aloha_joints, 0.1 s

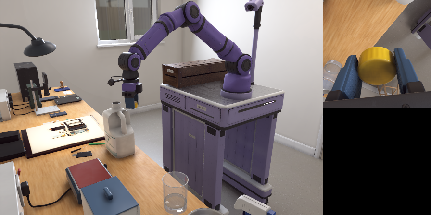R joints 96 49 16 76 -15 57 -123, 279 -810 298, 0 0 -100, -73 69 0, 46. Camera 1232 -1251 634, -80 50 -32, 54 84 -2
[1.671, 0.851, 0.286, 1.327, -0.254, 1.002, -2.154, 0.49]

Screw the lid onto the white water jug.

[1.763, 0.848, 0.325, 1.294, -0.282, 1.048, -2.369, 0.39]
